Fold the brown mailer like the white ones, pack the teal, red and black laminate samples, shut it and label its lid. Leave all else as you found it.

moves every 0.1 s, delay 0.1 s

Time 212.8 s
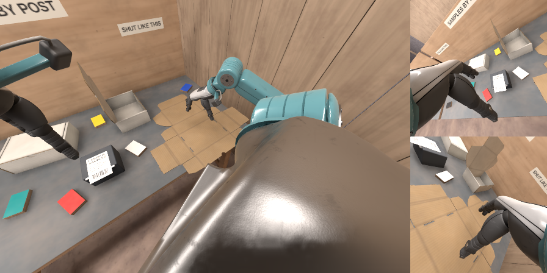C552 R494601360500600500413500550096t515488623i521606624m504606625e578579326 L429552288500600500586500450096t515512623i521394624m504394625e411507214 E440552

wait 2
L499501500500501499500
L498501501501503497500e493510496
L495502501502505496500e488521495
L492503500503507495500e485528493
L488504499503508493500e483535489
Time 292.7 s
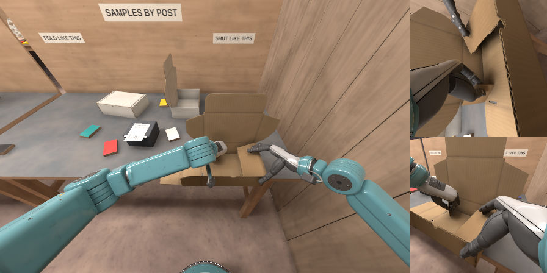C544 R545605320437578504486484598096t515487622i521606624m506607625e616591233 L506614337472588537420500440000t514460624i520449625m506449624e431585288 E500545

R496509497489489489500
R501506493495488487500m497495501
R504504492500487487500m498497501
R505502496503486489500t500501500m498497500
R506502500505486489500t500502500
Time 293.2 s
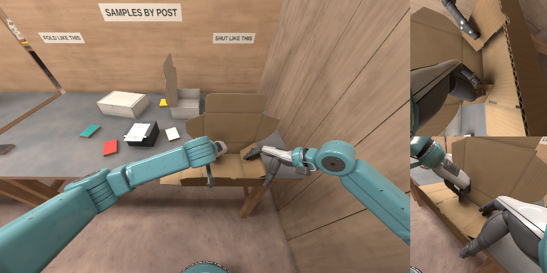C544 R545608317457589485464498593096t515488623i521606624m503605626e618586246 L506614337472588537420500440000t514460624i520448625m506449624e431585288 E500545

R506502502506486489500
R506502504507486489500t500501501i500498501m499495500
R505502506508488489500
R505502507509489488500t500501501i500497501m499494499
R504503508511490488500
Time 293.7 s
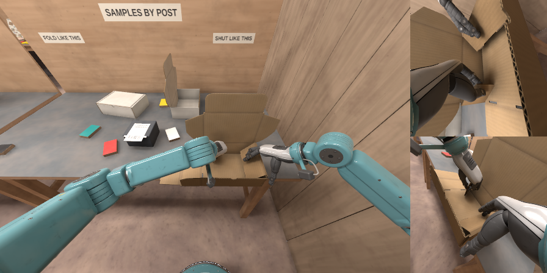C544 R548609318479597490441496581096t515489623i521604625m503602626e618582251 L506614337472588537420500440000t514460624i520448625m506449624e431585288 E500545

R503503509511490489500t500503501i500497501m500499500
R502503508510492491500
R502503507508494493500t500505500i500495500m501499500
R501503507508494494500t500507502i500497501m500496500
R501503507508494495500t500507501
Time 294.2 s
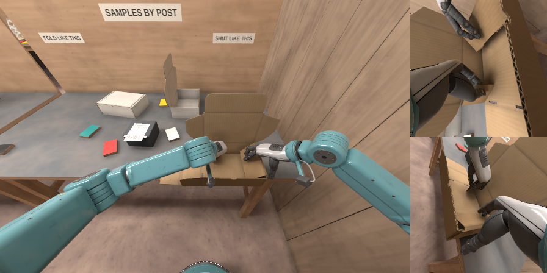C544 R550609322496600506428493570091t515494625i521599626m505601625e618581253 L506614337472588537420500440000t514460624i520448625m506449624e431585288 E500545

R500503507508495495500t500504501
R500503507507495495500i500499500
R500503507507495495500
R500503507507494496500
R500503507508493496500
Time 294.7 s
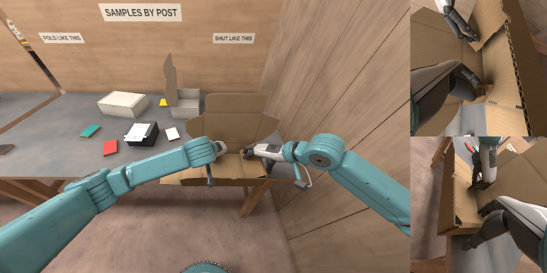C544 R550610326504598521421490560084t515500626i521598626m505598625e618582254 L506614337472588537420500440000t514460624i520448625m506449624e431585288 E500545

R500503507508493496500
R500503507508492496500t500501500i500499500m500498500
R500503507508491497500m500498500
R499502508508489497500i500498500m500498500
R499502508508488496500t500501500m500498500
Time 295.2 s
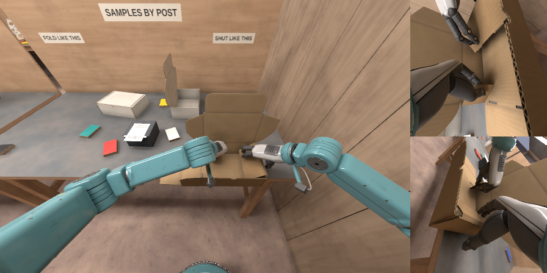C544 R550611329506593537412487545082t515500626i521597626m504597625e618581253 L506614337472588537420500440000t514460624i520448625m506449624e431585288 E500545

R500502508508487496500t500501500
R500502507508486496500t500501500i500499500 L498512500
R500502508508486496500i500499500m500499500 L498508500
R499502508508485496500t500501499 L498505501
R499502508508484496500i500499500m500499500 L499502502
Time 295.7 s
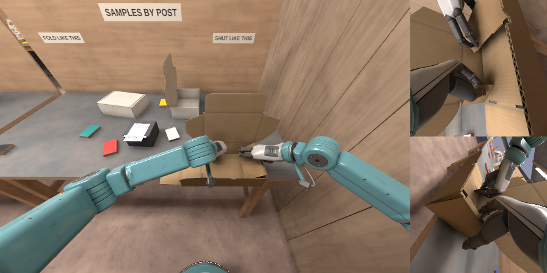C544 R549611333501586551402489519079t516502626i521596626m504595625e620578253 L506613336472589537420500440000t514460624i520448625m506449624e431585287 E500545

R500502507507486496500i500498500m500499500 L499500502
R500503504504492495500t500502500i500497500m500498500 L499498502
R500503501501498495500t500503500i500497500m500497500
R500504500500500495500i500497500m500497500 L500499501
R500505500500500496500t500503500i500497500m500497500
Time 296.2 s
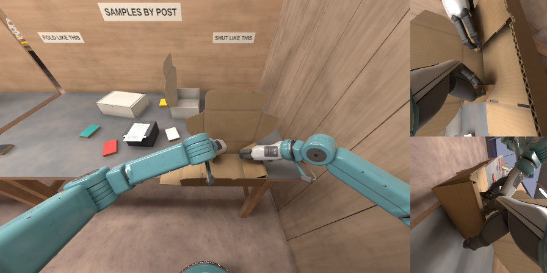C544 R549612335499581558400497503074t516504625i521594626m504592625e620577255 L505612337472589536420499440000t515460624i521449625m506448625e431584288 E500545

R500505501499500496500t500502500i500497500m500497500
R501505501499500496500t500502500i500497500
R502506502499500496500t500503500i500497500m500497500
R503506501i500497500
R503504501500500502500t500503500i500497500m500498500
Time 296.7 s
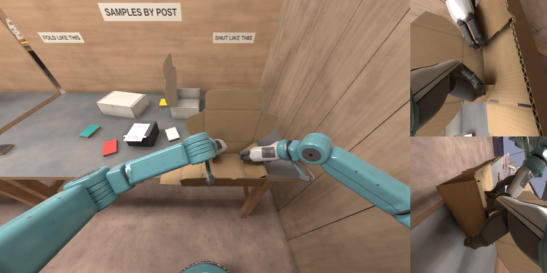C544 R549614336504582557400503502067t516508625i520590626m504588625e618578257 L505612337472589536420499440000t515460624i521449625m506448625e431584288 E500545

R503503500500500505500t500503499i501496500m500498500
R503502500500501507500m500498500
R503501500500501507500t500503499i501496500m500497500
R504500500500500506500t500504500i500494500m500495500
R504499501500500504500i500494500
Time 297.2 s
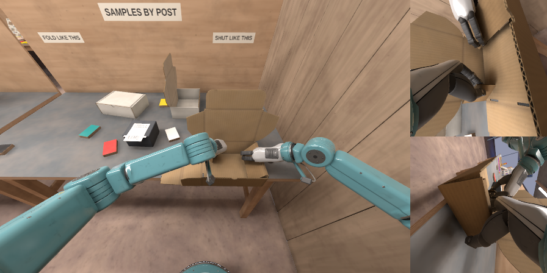C544 R550615336496582557400493503060t516512624i521588626m504585625e620578254 L505612337472589536420499440000t515460624i521449625m506448625e431584288 E500545

R503500500t500504500i500493500m500496500
R502501500t500504500i500493500m500496500
Lt504468484m499512493
Rt500504500i500493500m500496500
Ri500494500m500496500
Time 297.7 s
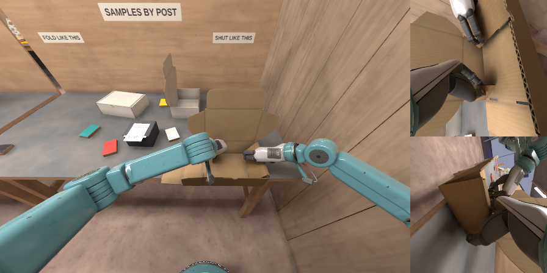C544 R551615336494582557400491503049t516517624i521583626m505579625e621577253 L506612337472589536420499440000t514460624i521449625m506447625e431584288 E500545

Rt500504499i500494499
Rt500504499i500494499m500496499
Ri500494499m500496499
Rt500503500i500494500
Rt500503500i500494500m500497500
